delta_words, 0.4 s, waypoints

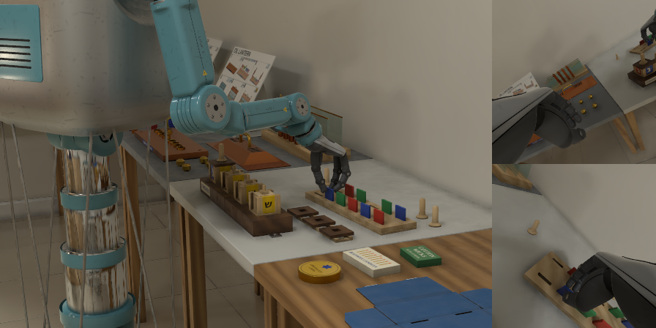R 179 506 1861, 0 100 0, 91 0 42, 10, tips 15 34 124, 21 58 125, 4 60 125. L -373 336 2196, 12 99 -9, -85 5 -52, 12, tips 15 -33 124, 21 -60 126, 4 -61 125. Base. Camera 553, -1 23 97, 100 3 0

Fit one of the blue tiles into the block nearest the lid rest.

R right 1 down 7 near 1 tipaway 0 close 10t500508501i500492501m500492501 L right 0 close 1t500501500i500499500m500500500 B500500500
